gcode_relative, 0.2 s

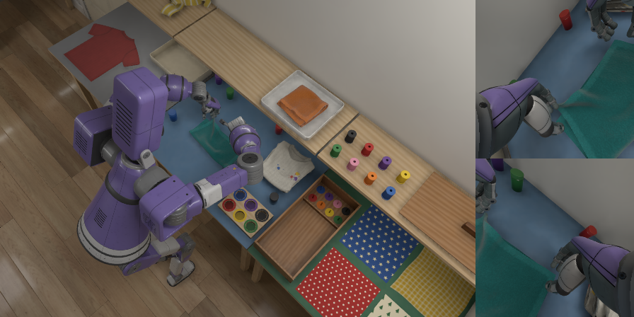R 553 -10 783, -31 -2 -95, 95 7 -31, 28, tips 15 25 124, 21 68 125, 4 69 125, -13 69 121. L 553 214 781, -29 15 -94, -91 27 32, 30, tips 15 -24 125, 21 -69 125, 4 -69 125, -12 -70 122. Base. Camera -102 -640 2353, 33 33 -88, 72 -70 1

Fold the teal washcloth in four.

T1 G91 G1 X-1.1 Y-5.0 Z8.9 A0.1 B-1.9 C2.4 S28.5
T2 G91 G1 X-7.6 Y-2.2 Z-5.2 A-1.5 B-2.8 C1.5 S30.3
